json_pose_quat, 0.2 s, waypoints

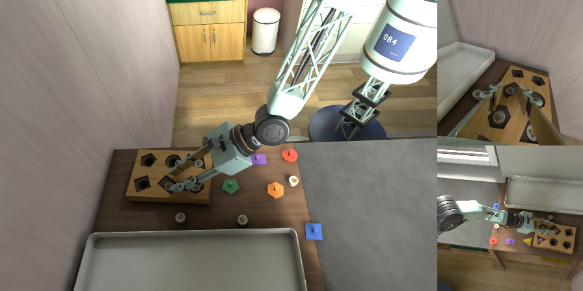R 1149 -52 84, 73 -36 -58, -42 -90 4, 44. Base. Camera 1230 319 775, -31 -47 -83, -80 60 -4
{"arm": {"position": [1.149, -0.052, 0.084], "rotation": [0.115, 0.870, -0.185, 0.442], "gripper": 0.044}, "base": [0.000, 0.000, 0.000]}

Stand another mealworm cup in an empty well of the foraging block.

{"arm": {"position": [1.123, -0.034, 0.088], "rotation": [0.109, 0.907, -0.152, 0.378]}}
